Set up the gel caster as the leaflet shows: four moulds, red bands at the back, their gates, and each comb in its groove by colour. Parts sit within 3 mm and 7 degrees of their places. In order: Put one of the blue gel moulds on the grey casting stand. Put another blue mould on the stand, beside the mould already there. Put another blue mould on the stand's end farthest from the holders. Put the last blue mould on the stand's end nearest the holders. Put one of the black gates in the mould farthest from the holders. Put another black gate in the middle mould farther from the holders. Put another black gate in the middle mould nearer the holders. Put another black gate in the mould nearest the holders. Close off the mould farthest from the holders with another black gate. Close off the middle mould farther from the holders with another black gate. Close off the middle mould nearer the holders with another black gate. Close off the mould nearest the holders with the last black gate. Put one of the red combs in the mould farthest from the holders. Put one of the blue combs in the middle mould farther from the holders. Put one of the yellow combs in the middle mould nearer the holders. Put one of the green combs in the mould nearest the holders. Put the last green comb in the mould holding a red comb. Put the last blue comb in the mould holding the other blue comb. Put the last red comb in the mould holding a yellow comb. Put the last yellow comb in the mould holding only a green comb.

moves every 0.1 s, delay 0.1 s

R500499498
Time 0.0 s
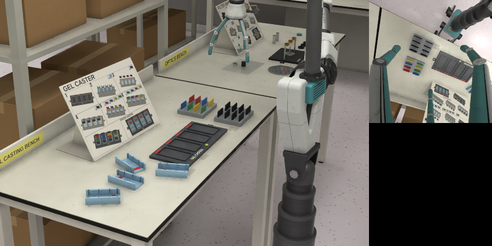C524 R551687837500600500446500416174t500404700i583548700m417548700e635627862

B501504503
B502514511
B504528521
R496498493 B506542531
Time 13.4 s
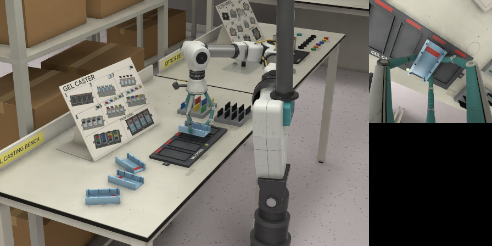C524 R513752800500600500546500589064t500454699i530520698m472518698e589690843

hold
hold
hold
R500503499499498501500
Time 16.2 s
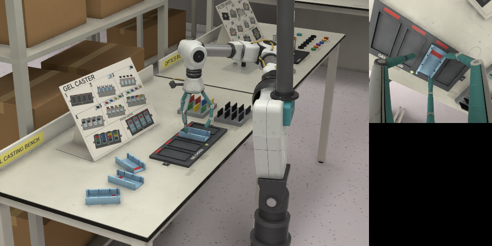C524 R508748796500600498546502589093t500447699i546527700m454527699e582690843

R454498451501511500500
R454498451500511500500
R454499451500511500500
R453499452500511500500
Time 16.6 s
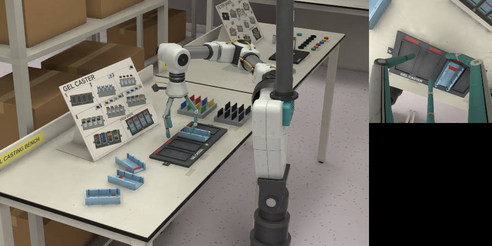C524 R492747780500600499557501582093t500447699i546527700m454527699e555688840

R454499451501511501500
R453499451501511501500
R454498451501511501500e445495466
R454499452500511501500
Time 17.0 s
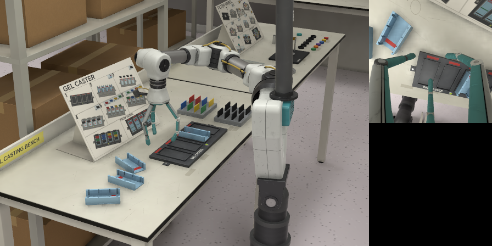C524 R475747763501600500567500574093t500447699i546527700m454527699e532688830

R455499453500511501500
R461505459500509501500
R472513470
R484517482500503501500
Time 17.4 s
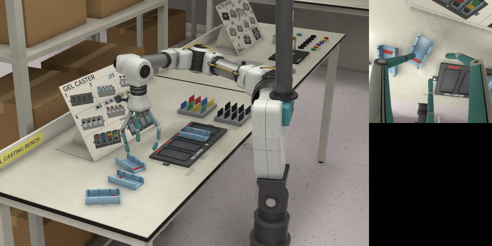C524 R459748747501600500576499565093t500447699i546527700m454527699e514687816

R494513492
hold
hold
hold
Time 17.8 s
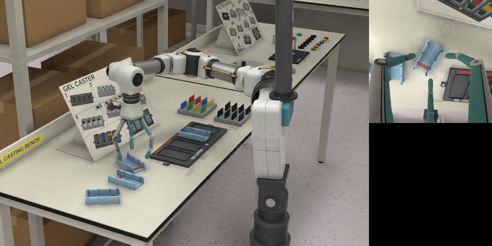C524 R455753743500600500578500563093t500447699i546527700m454527699e510689812

hold
R501507499
R501515499
R502520499
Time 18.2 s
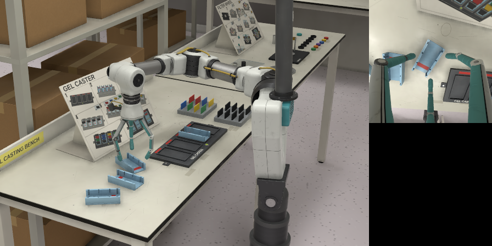C524 R455754743500600500578500563093t500447699i546527700m454527699e510689812

R501518499
R501512500
hold
R501501499
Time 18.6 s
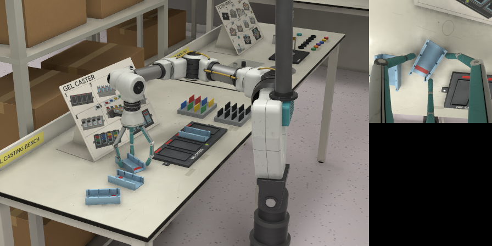C524 R455760743500600500578500563093t500447699i546527700m454527699e510693813

hold
hold
Rt500506500i496497500m505497500
Rt500511500i491494500m510494500
Rt500512500i490494500m510494500
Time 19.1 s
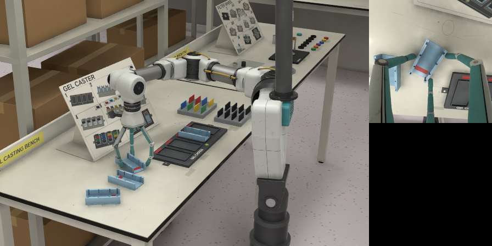C524 R455760743500600500578500563086t500451700i544525700m457525699e510693813

Rt500511500i490494500m509494500
Rt500505499i494496499m506496499
Rt500511498i488491498m513490498
Rt500517497i483487496m519486496
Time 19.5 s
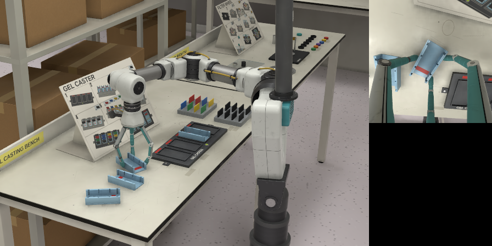C524 R455760743500600500578500563073t500455700i536523700m464522699e510693813

Rt500518497i485487496m514488497
R501491499t500523496i487485496m512486497
R501479499t500521497i492486498m510484497
R504468501500507500500i493485498m509482497
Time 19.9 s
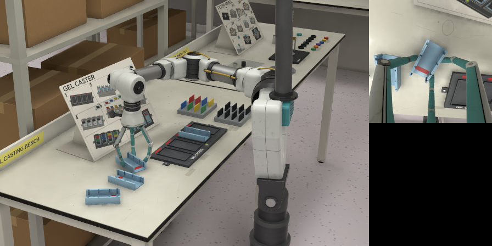C524 R455759743500600500578500563064t500456699i528521698m471522699e510693813

R509465505500519500500i493484498
R516471509500531500500i494484497m508482497
R521482513501540500500
R525491516501544500500t500522496i495484497m506482497e521495520
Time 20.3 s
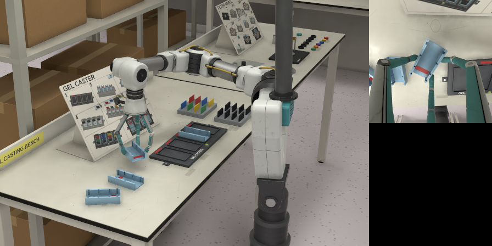C524 R459749746500600499591500542064t500455700i529519699m471520699e512688814

R525496516500546500500e523495520
R526498517500547500500i497485498m505482497e524497520
R526499517500547499500
R526500517500547499500i498485498
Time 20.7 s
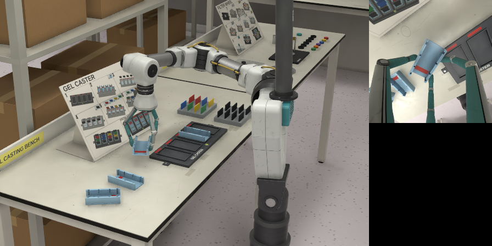C524 R467747752499600500599501488064t500454699i529518698m470519699e520686821

R525499516500547499500
R526499516500547500500
R526498516500547500500
R526499517500547500500
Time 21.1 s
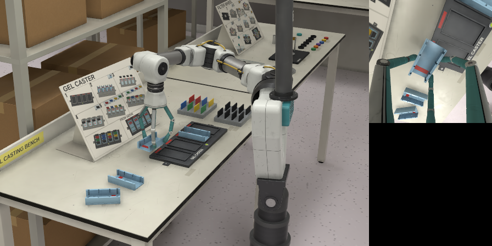C524 R476747758499600500577500436064t500453699i529518698m470519699e528686827

R526499517500547499500
R526499516500547499500
R526499516500547499500e531499515
R525499516500546500500e533496514
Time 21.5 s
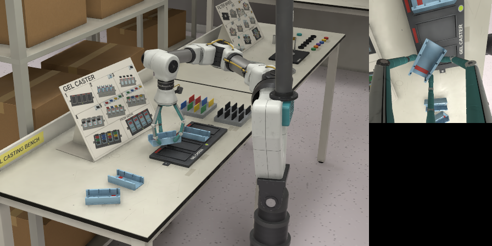C524 R485747765500600500530500405064t500453699i529518698m471519699e538687833

R525498516500546500500
R527499517500545500500
R529501519500541499500
R527507518500532499500
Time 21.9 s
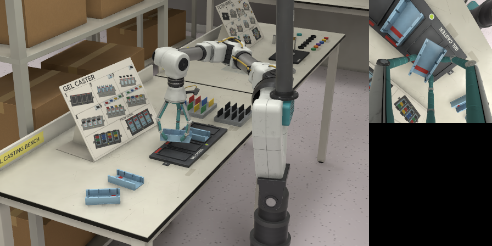C524 R494748771499600500475500403064t500453699i529518698m471519699e549686838

R521515513500518499500
R513518507
R505513502
hold
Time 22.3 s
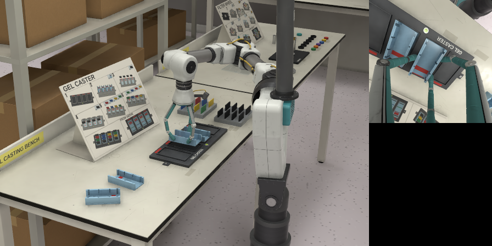C524 R501753776500600500455500411064t500453699i529518698m471519699e559688841

R501501498
hold
hold
hold
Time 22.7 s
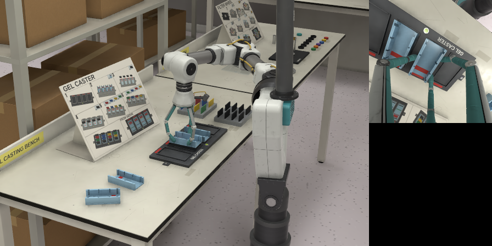C524 R501754776500600500455500411064t500453699i529518698m471519699e560689841

R500502498501501500500
R499506498502502501500
R499509498
R500509499
hold
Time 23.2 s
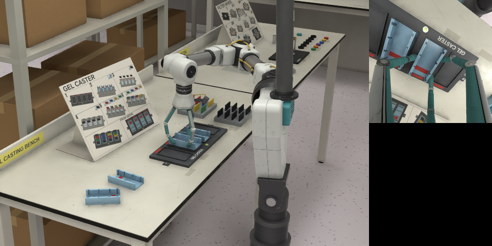C524 R500756776499600501454501411064t500453699i529518698m470519699e559689841

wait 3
Rt500512499i499493500m503492499
Rt500501500i500500501m500500501
Rt500499500i501500500m499500500
Rt500499500i502500500m498500500
Rt500498500i503500500m498500500
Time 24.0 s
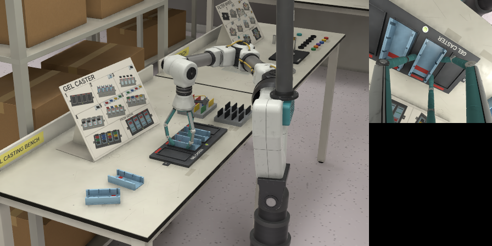C524 R500757776499600501454501411068t500451700i530520699m469520699e559690841

Rt500498500i503501500m497501500
Rt500492500i514506500m486506500
Ri516507500m484507500
Rt500496500i511505500m489505500
Rt500501500m497501500
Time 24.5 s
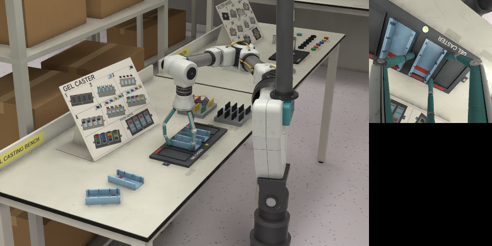C524 R500757776499600501454501411094t500443700i545526699m455527699e559690841

R500492498t500503500
R500479497t500503500
R495471490500499500500
R487471478500498500500
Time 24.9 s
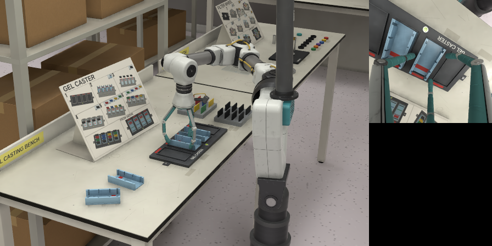C524 R500754775499600501454501411094t500446700i546527699m454527699e559689841

R477480464500495499500e455488486
R469489453500493499500e442490478
R465495446500491500500
R464498443500490500500
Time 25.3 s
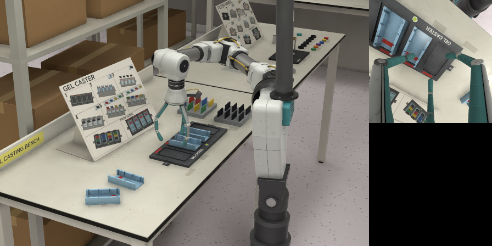C524 R492747763500600501459501409094t500446700i546527699m454527699e544685836

R464499443500490500500
R463499444500490500500
R463499444499490501500
R464499444499490501500
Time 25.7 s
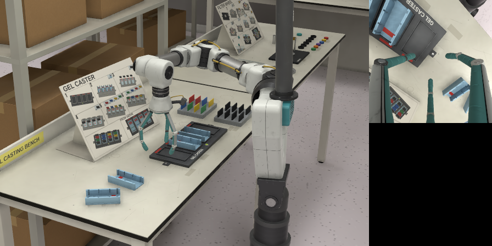C524 R479747744501600501470502404094t500446700i546527699m454527699e521684822

R464499444499490501500
R464499444500490501500
R464499444500490501500
R464499443500490501500
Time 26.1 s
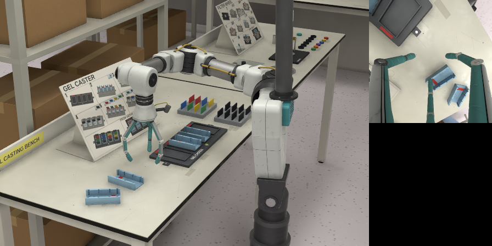C524 R466747725501600501482501402094t500446700i546527699m454527699e505684806

R464499444499490501500
R463499444499490501500
R463499444499490501500
R464499444499490501500
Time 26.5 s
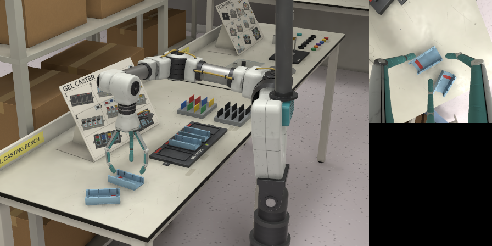C524 R453747705501600501494501400094t500446700i546527699m454527699e493683786

R464499444500490501500
R464500445500490501500
R469505452500492502500
R478514465
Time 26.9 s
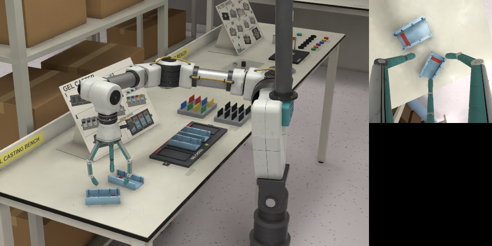C524 R440747686501600501507501400094t500446700i546527699m454527699e486683764

R488517480
R495513492
hold
hold
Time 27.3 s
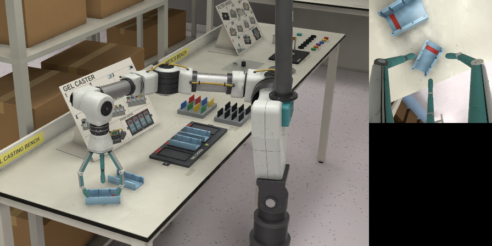C524 R435752679500600501509501400094t500446700i546527699m454527699e485685753

hold
hold
hold
R502499500
hold
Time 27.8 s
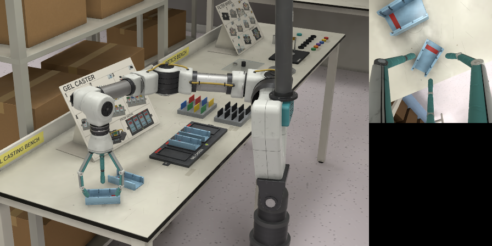C524 R435753679499600500509500400094t500446700i546527699m454527699e485685753

hold
hold
R500507500
R500515500
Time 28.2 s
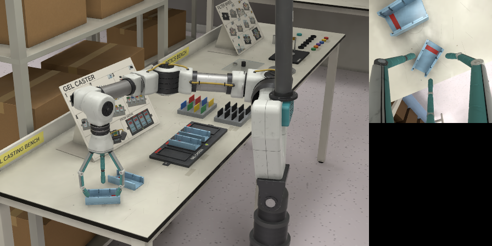C524 R435753679499600500509500400094t500446700i546527699m454527699e485685753

R500520500
R501519499
R501512499
R501506499
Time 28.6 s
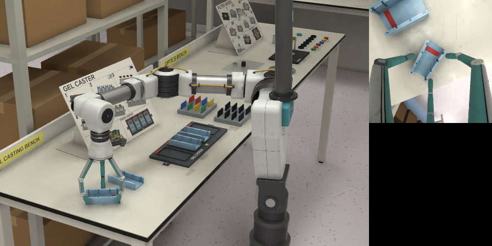C524 R435759680500600500509500400094t500446700i546527699m454527699e485688754

R501501499500500500500
hold
R501499499
Rt500503500i497498500m503498500
Rt500508500i492496500m508496500
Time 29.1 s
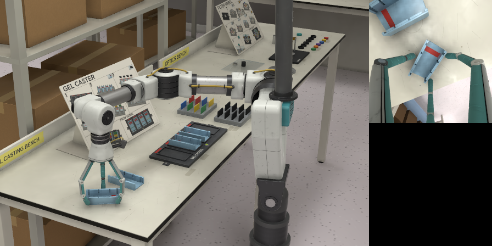C524 R435760680500600500509500400093t500446700i546527699m454527699e485689754

Rt500512500i489494500m511494500
Rt500512500i490494500m510494500
Rt500503500i497497500m503497500
Rt500509498i491493498m509493498
Rt500515497i483488496m517488496
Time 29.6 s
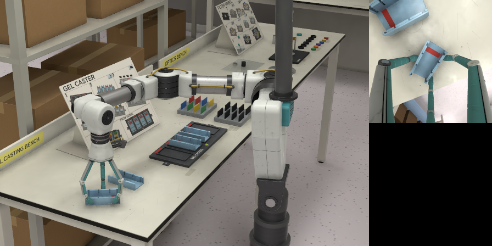C524 R435760680500600500509500400074t500455700i537523699m463523699e485689754

Rt500518497i482487496m518487496
R501497499t500522496i483485496m515487497
R501485499t500520497i491486498m511485498
R502472500500499500500i495486499m508483498
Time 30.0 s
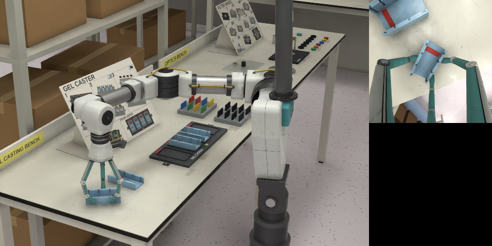C524 R435760680500600500509500400062t500456699i526520697m472522698e485689754

R507465508500493500500i495485498m508482497
R515466517500485500500i495485498m507481497
R523477531500473500500
R530488541500463499500i497485498m506481497
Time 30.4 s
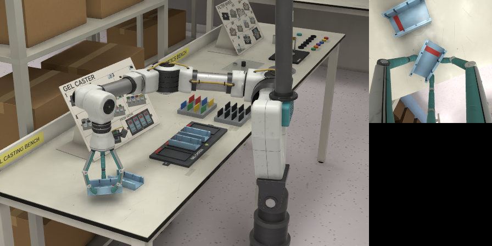C524 R437750682499600500516500401062t500455699i526519698m472521699e485684757

R534496547500456499500
R536498548500453499500i499485498m505482497
R536499548501453499500
R536499548501453499500
